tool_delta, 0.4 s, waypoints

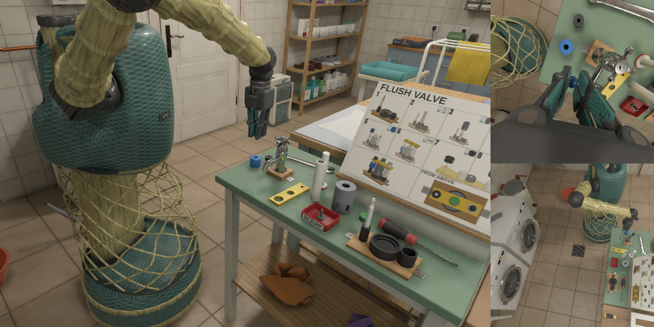R 55 427 994, 0 100 1, 80 0 -60, 15. Camera 587, 2 48 88, 100 -3 0

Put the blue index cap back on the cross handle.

R535553466500499546485
